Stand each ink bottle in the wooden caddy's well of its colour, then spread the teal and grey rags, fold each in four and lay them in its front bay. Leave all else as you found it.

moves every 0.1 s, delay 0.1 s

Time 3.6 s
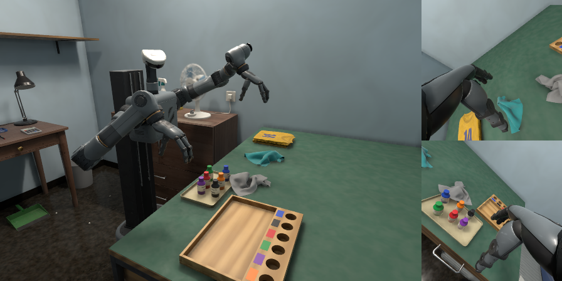C519 R466589459500600500594501465096t517487622i529606624m506607625r482607621e375598476 L551552545500600500406500535096t517513622i529394623m506393625r482393621e513535636

hold
R500498500 L500498500
R500493500e500493500 L500493500e500493500
R500486500e500485500 L500486500e500485501
R500479501e500480500 L499480501e500480500
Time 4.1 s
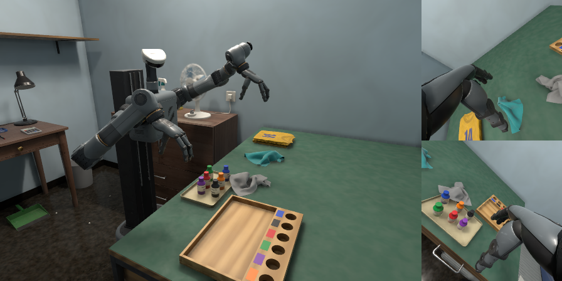C519 R467586459500600501594501465096t517487622i529606624m506607625r482607621e375594476 L551548545500600500406500535096t517513622i529394623m506393625r482393621e513532636

R499475501e501477499 L499475501e499478499
R500475500e501477499 L500475500e499478499
R500477500e501478499 L500477500e500478499
R500479500e500479500 L500479500e500479500
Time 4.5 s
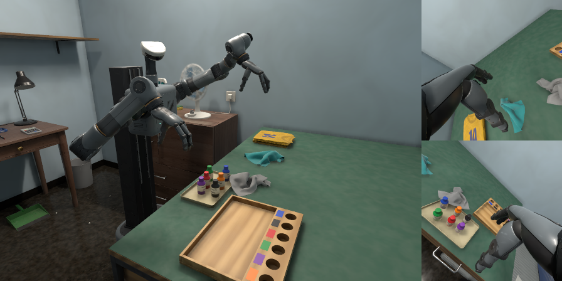C519 R466575459500600501594501465096t517487622i529606624m506607625r482607621e376585476 L551538545500600500406500535096t517513622i529394623m506393625r482393621e513522635

R500479500e500480500 L500479500e500479500
R500480500e500480500 L500480500e500480500
R500481500e500481500 L500481500e500480500
R500481500e500481500 L500481500e500481500
